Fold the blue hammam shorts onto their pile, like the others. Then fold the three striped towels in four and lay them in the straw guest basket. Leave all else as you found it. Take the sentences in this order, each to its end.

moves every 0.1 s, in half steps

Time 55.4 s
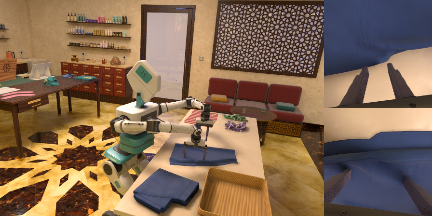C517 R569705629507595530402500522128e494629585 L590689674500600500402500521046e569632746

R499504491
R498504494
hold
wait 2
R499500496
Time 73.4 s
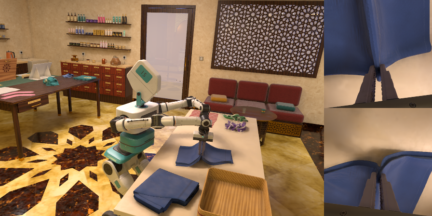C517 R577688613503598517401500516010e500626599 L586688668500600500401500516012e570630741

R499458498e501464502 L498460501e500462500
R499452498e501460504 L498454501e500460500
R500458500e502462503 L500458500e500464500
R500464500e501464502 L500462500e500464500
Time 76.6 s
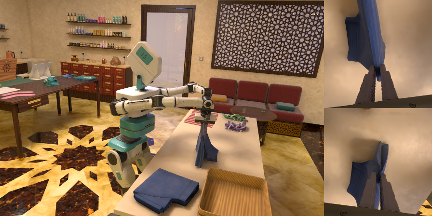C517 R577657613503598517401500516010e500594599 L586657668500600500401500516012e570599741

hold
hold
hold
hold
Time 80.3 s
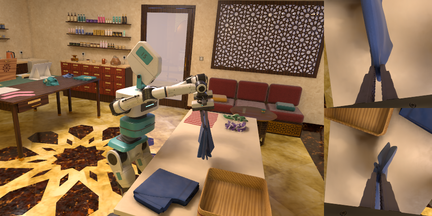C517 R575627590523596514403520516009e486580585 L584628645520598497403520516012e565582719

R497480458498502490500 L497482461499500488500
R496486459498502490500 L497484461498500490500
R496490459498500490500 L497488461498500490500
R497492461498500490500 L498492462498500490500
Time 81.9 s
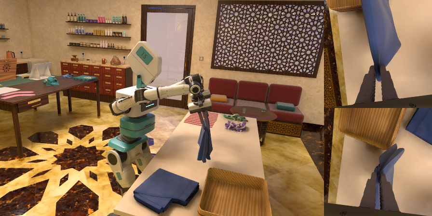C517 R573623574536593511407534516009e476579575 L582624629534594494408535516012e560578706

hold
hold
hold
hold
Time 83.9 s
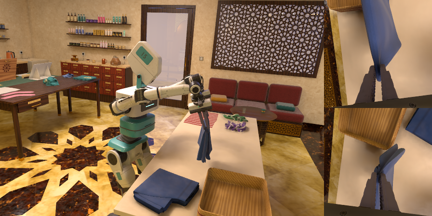C517 R573624574536593511407534516009e476579575 L582624629534594494408535516012e560578706

B488500500
B475500500
B461500500
B450500500
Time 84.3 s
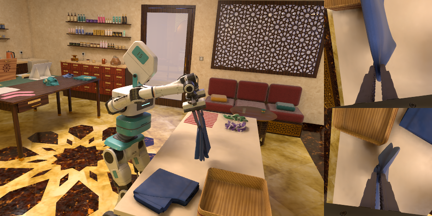C517 R565624579535593512407533516009e468579580 L574624634534594494407534516012e552578711

B442500500
B440500500
B441500500
B445500500
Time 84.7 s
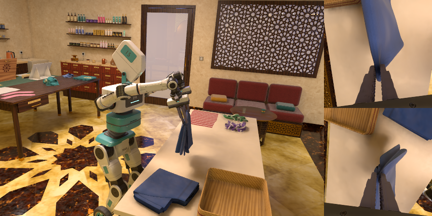C517 R540623595536593511407534516009e447579594 L550624650534594494408535516012e530578725

B453500500
B464500500
B477500500
hold
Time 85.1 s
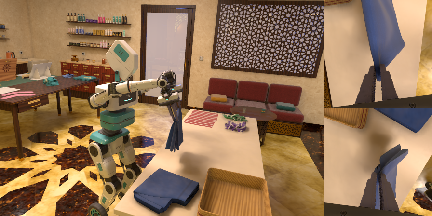C517 R528623603536593511407534516009e432579603 L537623658534594494408535516012e516578734

B500500494
B502500484
B500500471
R496496498 L494496499 B499500459
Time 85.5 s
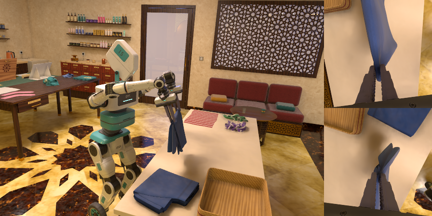C517 R522624595536593509408534521009e428579602 L535624649533594492409534522012e517578729

R495496496 L496498498 B499500449
B500500441
R499500498500502500500 B500500434
B500500429
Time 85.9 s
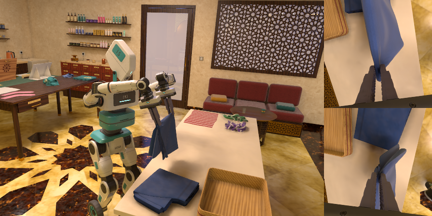C517 R498624576537593502414534539009e407579600 L521624627531594486414534539012e518578710

R497498500 L498498501 B499500425
B500500423
B500500424
L500498500 B500500427
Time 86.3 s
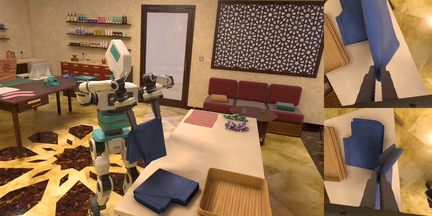C517 R464623558537593493425534557008e381579603 L498624603527594479426534557012e515578684

B500500431
B500500436
B500500444
R500500500500500500504 B500500454
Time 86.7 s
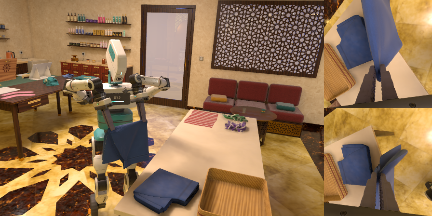C517 R437623551536593487436534569008e361579611 L478624589524594475436535569012e507578664

R503500500 L504500502 B500500465
L504500502 B500500476
R503498500 B500500488
R503498500 L504498502 B504500497
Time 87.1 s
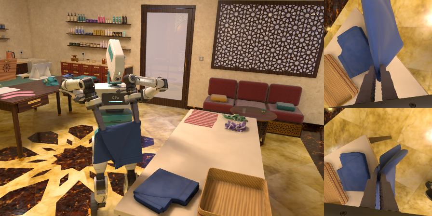C517 R425623550535593485442534574008e353579615 L469624584522594473442535574012e504578656

B513500501
B526500501
B538500500
B548500500
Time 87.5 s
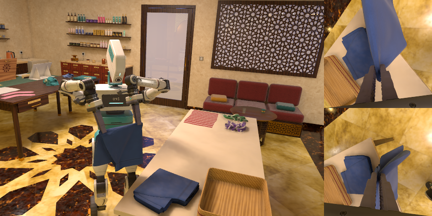C517 R429623538535593485442534574008e356579605 L473623572521594473442535573012e507578647

B556500500
B561500500
B563500500
L500500500 B562500500
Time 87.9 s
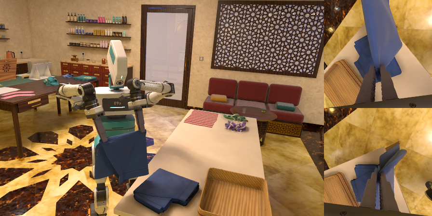C517 R436623515535593485442534574008e364579580 L479624550521594473442535574012e514578622

B558500500
B552500501
B543500501
B533500500
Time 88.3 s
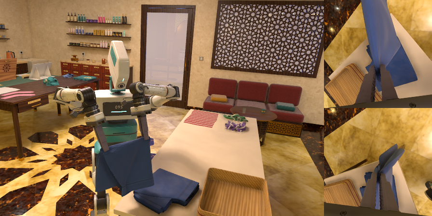C517 R443624491535593485441534574008e370579557 L486624526521594473442534574012e520578600

R498496504498500501500 B520500500
B508500501
R498496504 B501500509
B499500523
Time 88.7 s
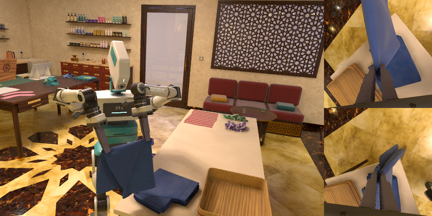C517 R446623488535593485440534572008e373579552 L489623524522594473440535572012e522578596

R503500500 L504500502500498500500 B499500540
B500500554
B501500563
R503498500 L502498503 B501500567
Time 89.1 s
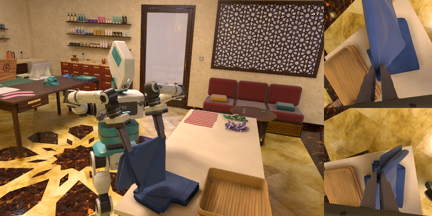C517 R469624493536593491430534563008e388579545 L507624534526594477430534563012e529578611

B500500566
B500500561
L498498501 B500500551
R496498498 B500500537
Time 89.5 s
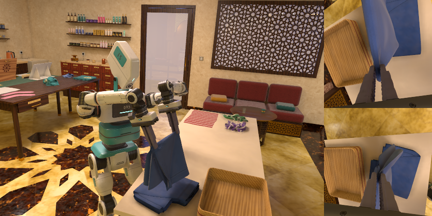C517 R500624505537593498419534548008e409579540 L528624553529594482419534548012e535578631

B500500521
R495498496 L496498498
R495498496
hold
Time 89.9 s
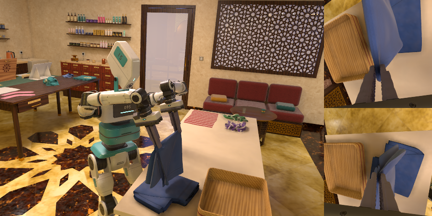C517 R503623506537593499418534546008e412579539 L530624555530594483418534546012e535578635

hold
hold
R500500500 L500500500
hold
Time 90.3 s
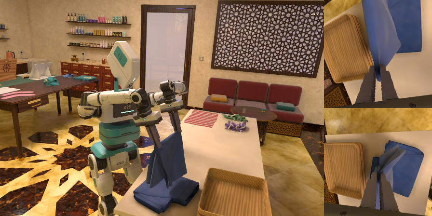C517 R503623506537593499418534546008e412579539 L530624555530594483418534546012e535578635

hold
hold
hold
hold
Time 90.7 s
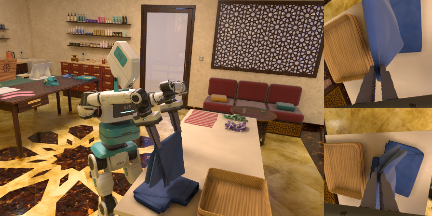C517 R503623506537593498418534546008e412579539 L530624555530594483418534546012e535578634

hold
hold
hold
hold
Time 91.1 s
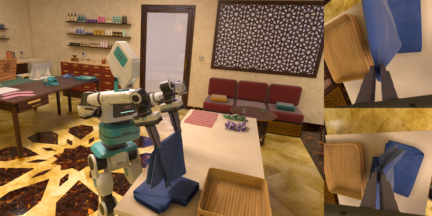C517 R503623506537593498418534546008e412579539 L530624555530594483418534546012e535578634

hold
hold
hold
hold
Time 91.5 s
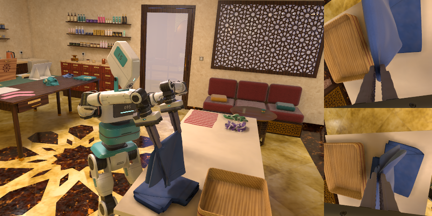C517 R503623506537593498418534546008e412579539 L530624555530594483418534546012e535578634

hold
hold
hold
hold
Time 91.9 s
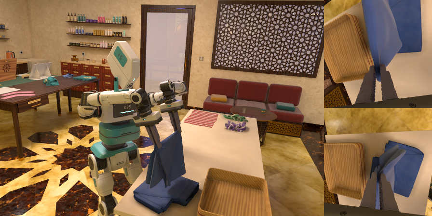C517 R503623506537593498418534546008e412579539 L530624555530594483418534546012e535578634

hold
hold
hold
hold
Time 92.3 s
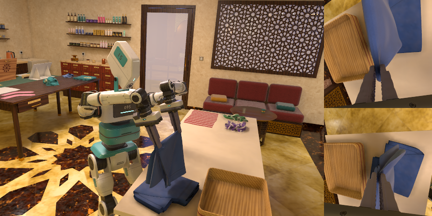C517 R503623506537593498418534546008e412579539 L530624555530594483418534546012e535578634

hold
hold
hold
hold
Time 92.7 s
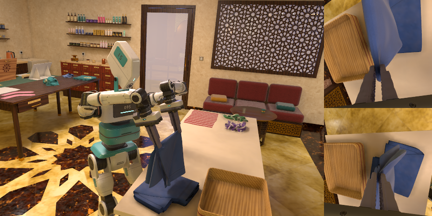C517 R503623506537593498418534546008e412579539 L530624555530594483418534546012e535578634

hold
hold
hold
hold
